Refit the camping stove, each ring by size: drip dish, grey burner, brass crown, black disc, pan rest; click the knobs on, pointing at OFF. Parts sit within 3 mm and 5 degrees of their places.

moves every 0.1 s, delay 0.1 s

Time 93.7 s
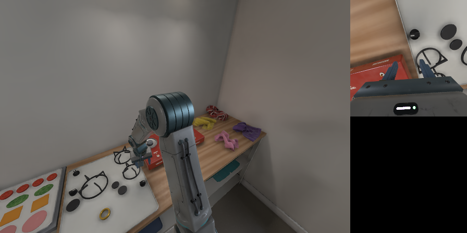C531 R450656362496599512407501462059e495535312

R469508455497498499500e487501494
R469508455497498499500
R469508455496498499500
R468508454496498499500
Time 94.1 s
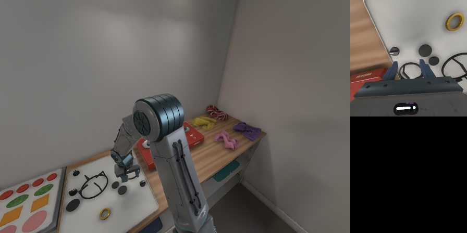C531 R436659343497600507409501460059e489536308

R468509455497498499500
R469510456497498499500
R469510457497498499500
R473510461497498499500
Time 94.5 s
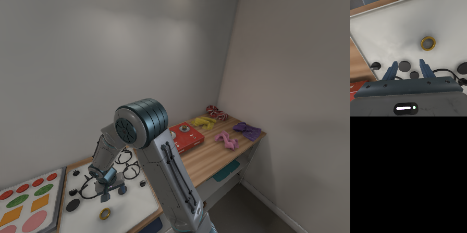C531 R423663324499600503410500457059e480538306

R478509467
R484508477
R490506485
R495503493
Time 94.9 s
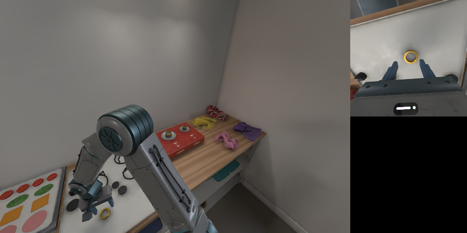C531 R414667312500600501410500456059e471541303

hold
hold
R500500501
hold
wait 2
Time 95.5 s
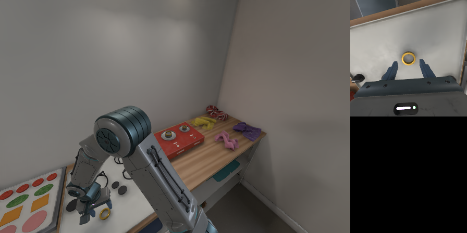C531 R413667311500600501410500456059e470542303

R500500501
hold
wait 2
R501509499
R501517499
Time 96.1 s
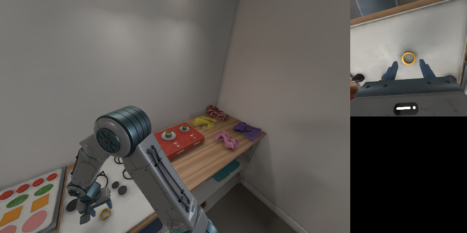C531 R413668311500600501410500456059e470542303

R500520500
R500516500
R500512499
R500507500500499500500
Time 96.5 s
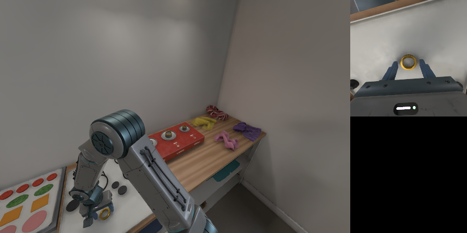C531 R413676311500600501410500456059e465546305

hold
hold
R500500500
R500500500500500500470
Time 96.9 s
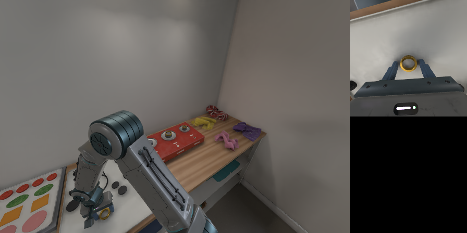C531 R413676311500600500411500455059e464546305

hold
hold
hold
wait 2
R501492501
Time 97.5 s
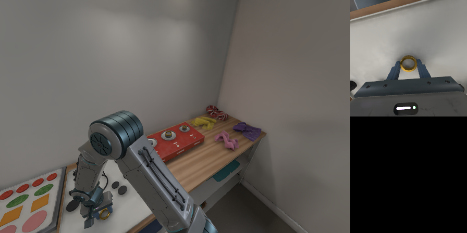C531 R413677311500600500411500455044e464546305

R502484505
R507479518
R511479532
R515481543
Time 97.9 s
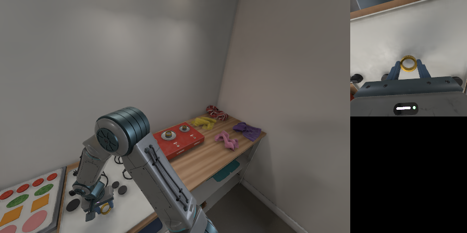C531 R416669318500600501411500455044e471542307

R517482548
R518484550
R518485550500499500500
R518486550e520501519
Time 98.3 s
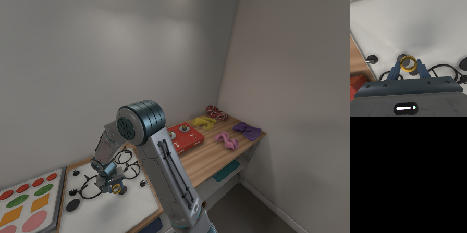C531 R423662339500600500411500454044e480541313

R518487550e518502519
R519488551
R518488551
R518489551500499500500
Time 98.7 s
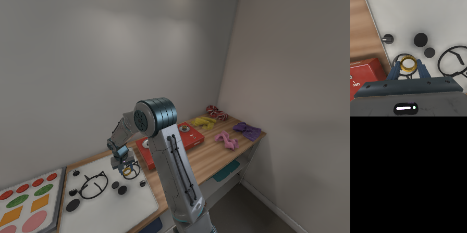C531 R430658357500600500411500454044e485542319

R518489551
R518490551
R518490551
R519491551
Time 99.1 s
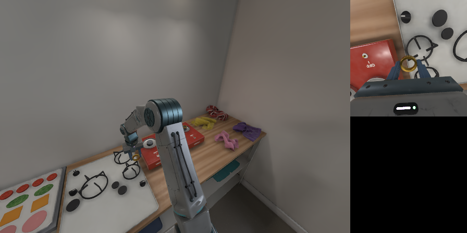C531 R439653382500600500412500453044e491546329

R519492551
R518494551
R517495551501499500500
R516498545
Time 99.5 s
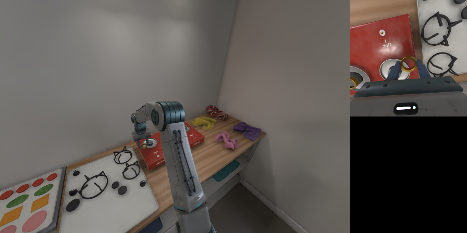C531 R446650401500600500412500453044e493551336

R514500537
R510503527500500500500
R505504517
R502503507
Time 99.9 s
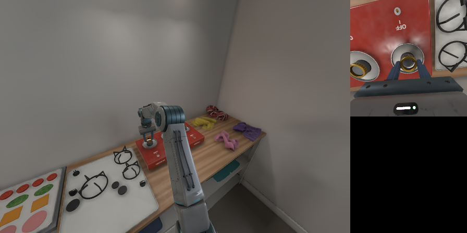C531 R451651415500600500412500453044e494559344

R501500502
hold
hold
R499504499
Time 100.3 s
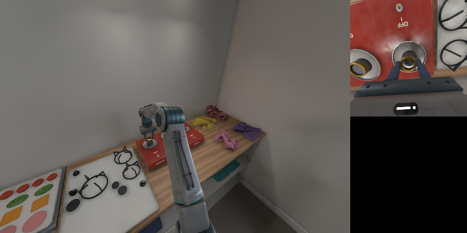C531 R451651416500600500412500452044e494561346

R499508499
R499509500
R499507500
R500506500
